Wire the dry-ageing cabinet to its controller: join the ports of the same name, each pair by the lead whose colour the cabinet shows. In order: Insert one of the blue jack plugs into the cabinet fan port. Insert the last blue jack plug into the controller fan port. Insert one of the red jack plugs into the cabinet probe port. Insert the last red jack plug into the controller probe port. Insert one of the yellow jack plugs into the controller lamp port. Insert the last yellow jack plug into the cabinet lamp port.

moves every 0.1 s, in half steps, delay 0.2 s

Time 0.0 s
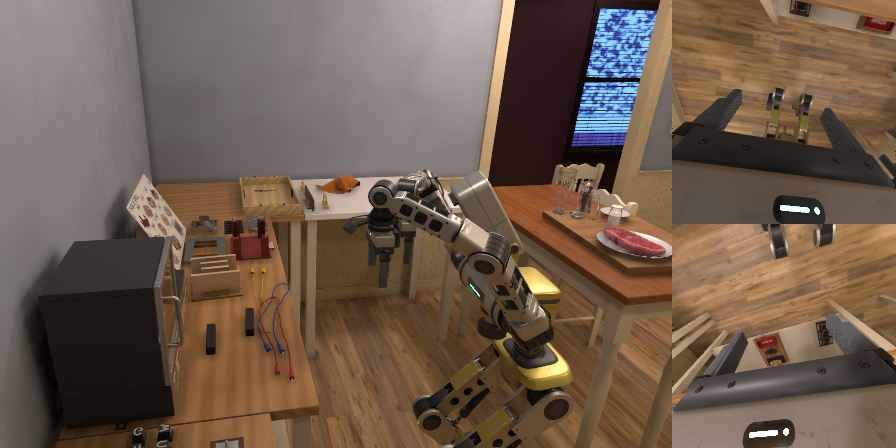C523 R557671603500600500515500401110e583632669 L532652529500600500485500599110e595626512

hold
R500496500 L500498500
R500490500e500490500 L500490500e500490500
R500480500e500478500 L500478500e500476500
R500468500e500466500 L500468500e501466499
R500460500e500460500 L500460500e500462500
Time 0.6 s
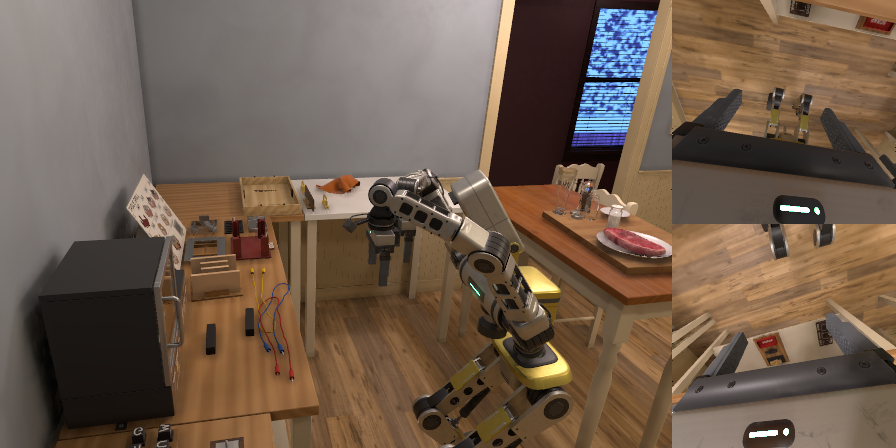C523 R557670603500600500515500401110e583631668 L532651529500600500485500599110e595625512

R500452500e501458499 L500452500e496460504
R500450500e500458497 L500450500e496462507
R500456500e500460500 L500458500e497462503
R500462500e500462500 L500462500e500460500
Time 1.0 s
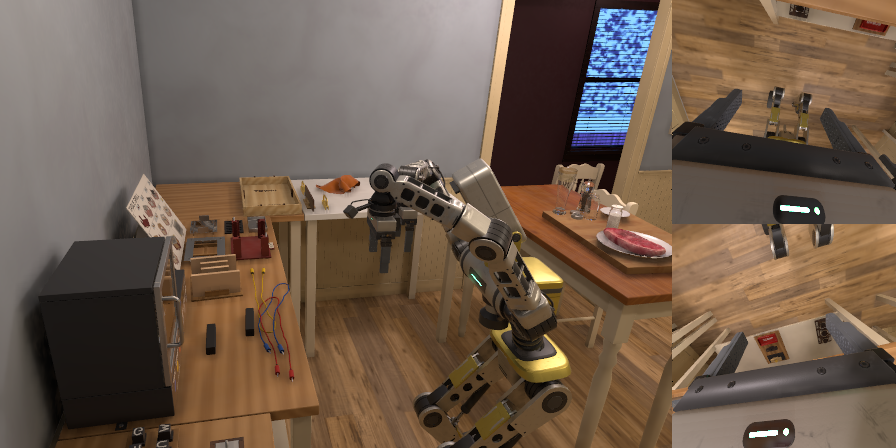C523 R557660603500600500515500401110e583622668 L532640529500600500485500599110e595617512

R500462500e500460500 L500460500e500460500
R500460500e500460500 L500458500e499460501
R500462500e500460500 L499462501e500460500
R500460500e500460500 L500462500e500460500
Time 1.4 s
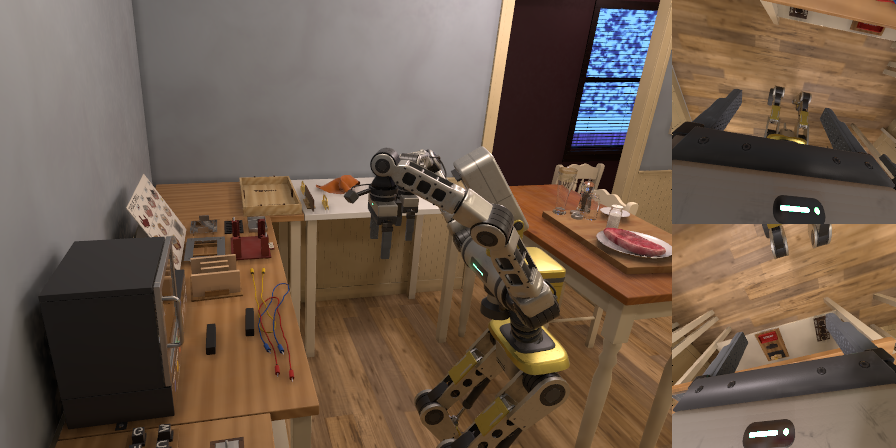C523 R557651603500600500515500401110e583614668 L532631529500600500485500599110e594609513

R500462500e500462500 L500462500e501460499
R501460499e500460500 L500460500e500460500
R500462500e499460501 L500462500e500460497
R500462500e499460501 L500462500e500460497
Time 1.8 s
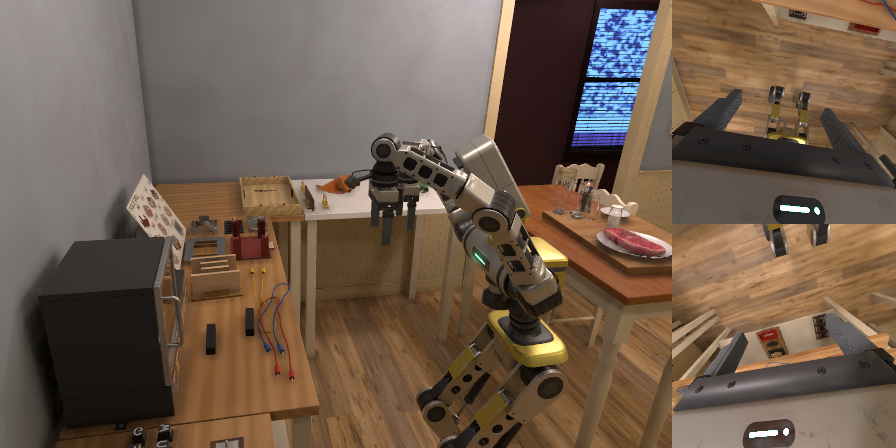C523 R557642603500600500515500401110e583605668 L532622529500600500485500599110e594600513

R500462500e500460500 L500460500e500460500
R500458500e500460500 L500458500e500460503
R500460500e500460500 L500460500e500460500
R500462500e500460500 L500462500e501460499
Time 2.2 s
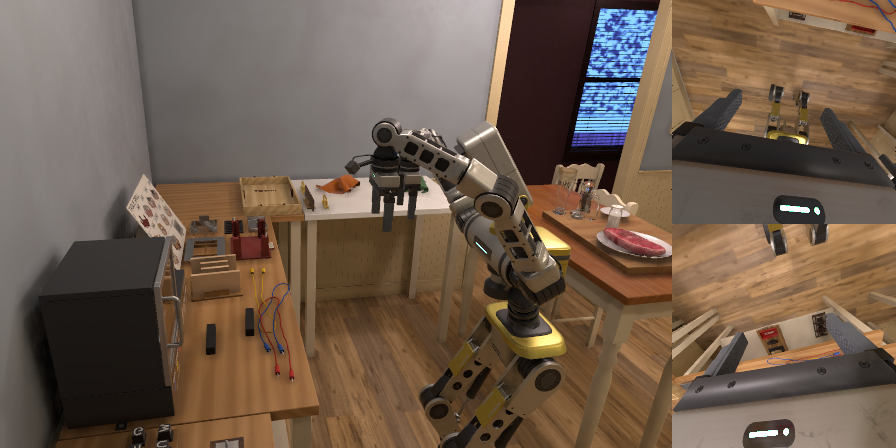C523 R557633603500600500515500401110e583596668 L532613529500600500485500599110e594591513

R500462500e500460500 L500462500e500460500
R500460500e500460500 L500460500e500460500
R500462500e500460500 L500462500e501460499
R500470500e500462503 L500470500e503458494
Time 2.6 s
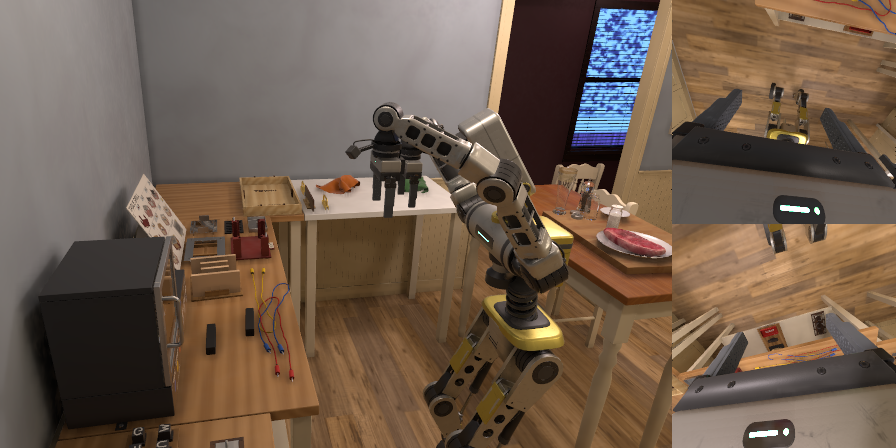C523 R557624603500600500515500401110e583587668 L532604529500600500485500599110e595582513

R500480500e498470504 L500480500e504466493
R500490500 L500490500e502484496
hold
hold
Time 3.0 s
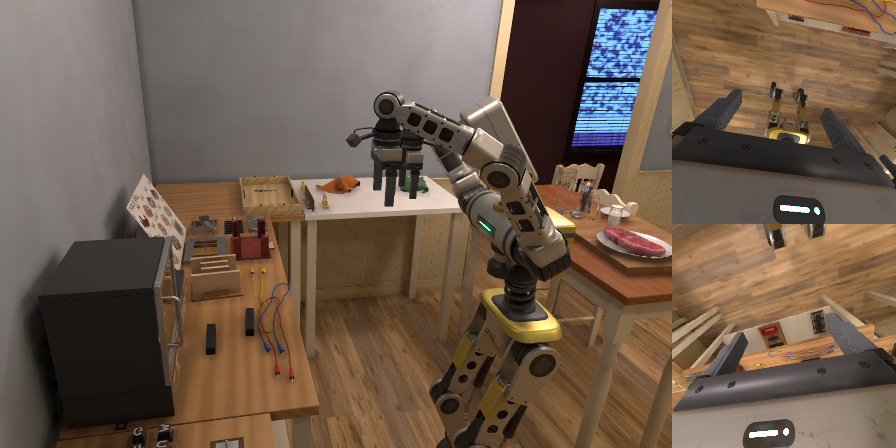C523 R557618603500600500515500401110e583579669 L532598529500600500485500599110e595573512

hold
hold
B503500504
B510500514
B519500526
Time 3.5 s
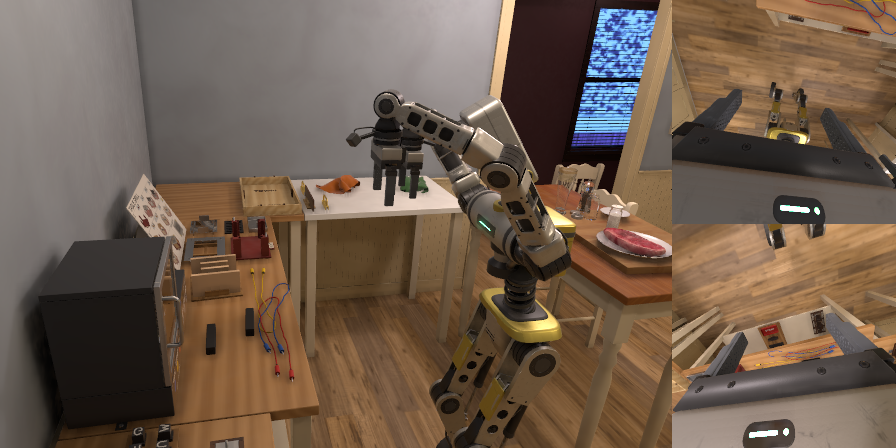C523 R557618603500600500515500401110e583579669 L532598529500600500485500599110e595573512

L496502496 B528501537
B536502548
R497500497 B542502557
B547503564
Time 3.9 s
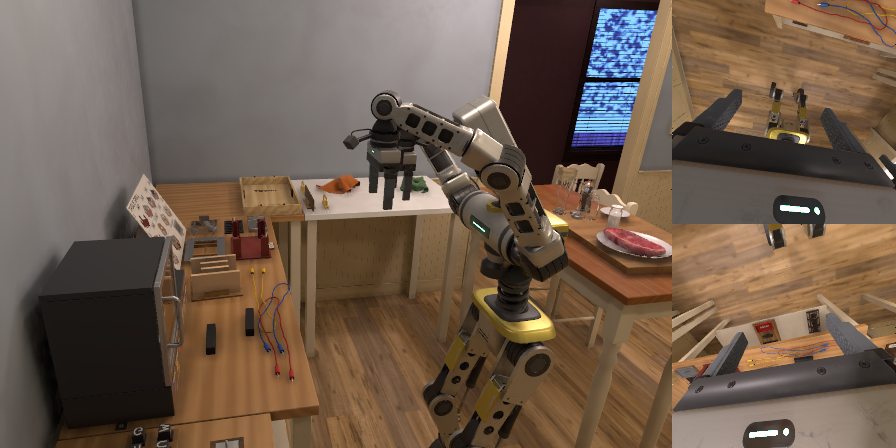C523 R551618597500600500520500402110e569578663 L529598522500600500480500598110e593573507

L500500497 B551503570
R500500497 B553504574
R500500497 B554504575
B554504574
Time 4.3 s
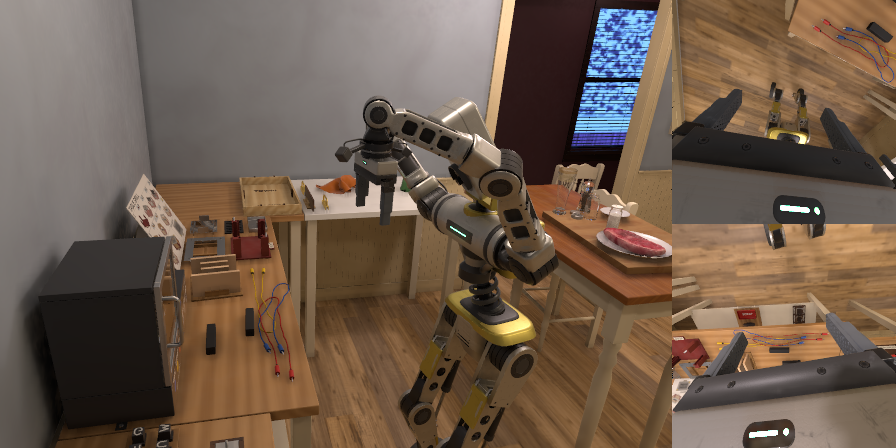C523 R530618576500600500538500407110e535578642 L523598498500600500462500593110e589573494

B552503571
B549503567
B544503560
B538502552
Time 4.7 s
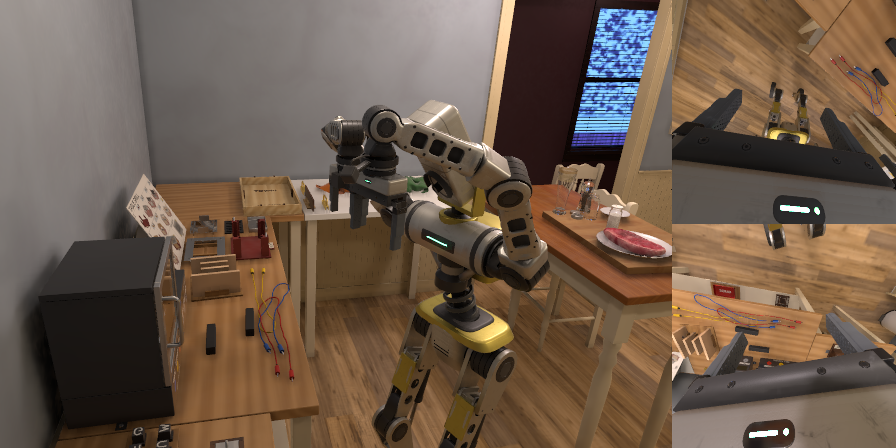C523 R510618540500600500560500420110e501578610 L522598463500600500440500580110e587573478

B530501542
B522501531
R501498504 L500498506 B514500519
hold
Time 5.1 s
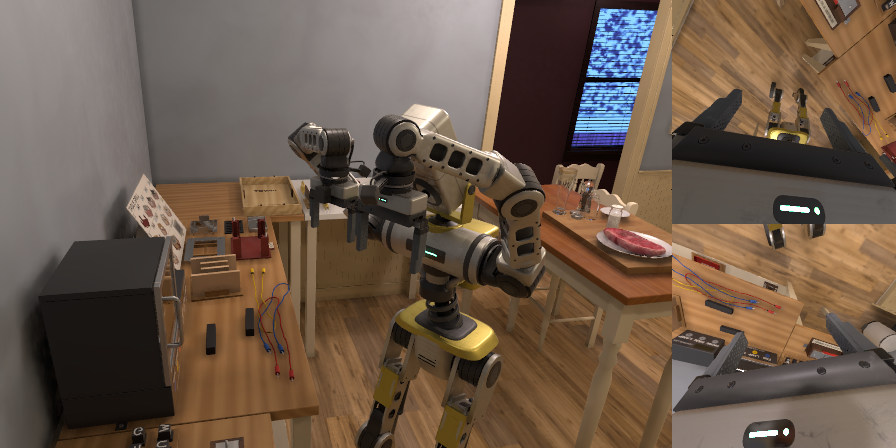C523 R501618515500600500572500431110e481578583 L527599441500600500427500569110e588573467

L498500504 B500500492
R500500506 B499500475
L499500501 B500500459
B501500447
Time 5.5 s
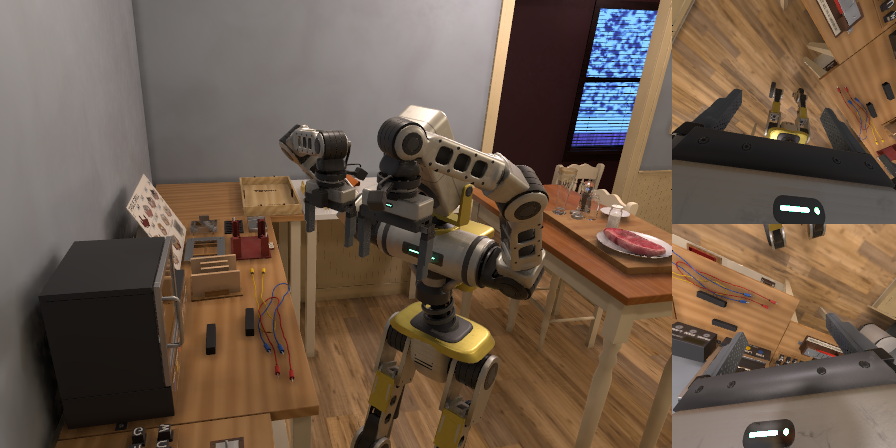C523 R500618511500600500574500433110e478578578 L527598438500600500426500567110e587573465

R499500501 L496500501 B501500439
B500500435
B500500436
B500500443
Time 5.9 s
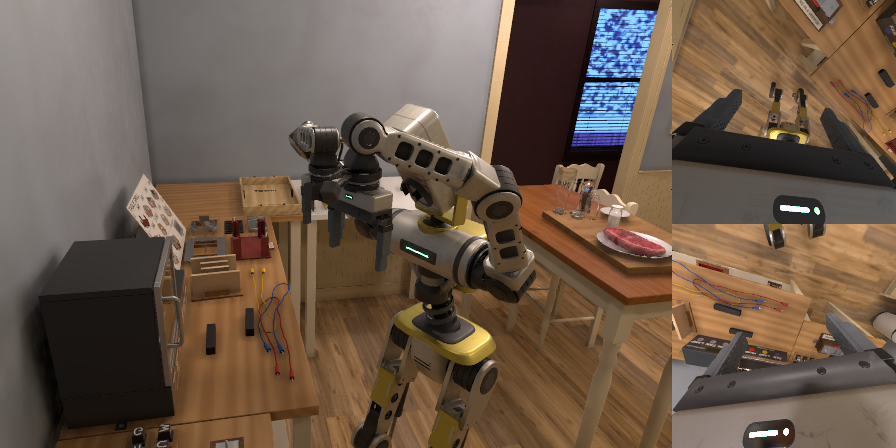C523 R495618523500600500563500422110e483579593 L510599447500600500437500578110e574573464

B500500455
B500500470
L503500497 B500500486
R500500497
